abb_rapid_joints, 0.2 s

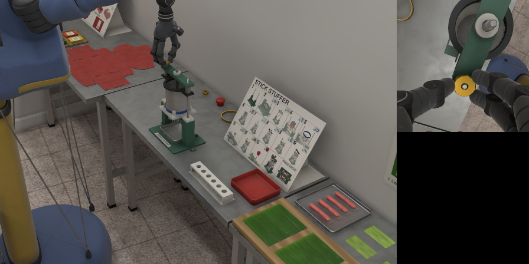R joints 114 33 -118 130 -67 7 -20, 569 -126 328, -1 -1 -100, -92 -40 1, 20, tips 0 -22 176, 15 21 178, -15 20 178. Torso joints 813. Base. Camera -200 -2009 1330, 36 75 -56, 90 -43 1
MoveAbsJ [114.3,32.9,-117.9,130.3,-66.9,6.8,-20.0], vmax, fine, tool0;
g_MoveTo 20.5;
Set_thumb [0.0,-22.1,176.3];
Set_index [15.2,21.2,178.1];
Set_middle [-15.2,20.5,178.1];
Set_torso [813.0];
Set_base [0.0,0.0,0.0];

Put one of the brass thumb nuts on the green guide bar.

MoveAbsJ [113.7,33.1,-117.1,130.5,-67.7,6.5,3.6], vmax, fine, tool0;
g_MoveTo 6.0;
Set_thumb [0.0,-10.1,172.1];
Set_index [15.2,10.3,174.8];
Set_middle [-15.2,11.0,174.8];
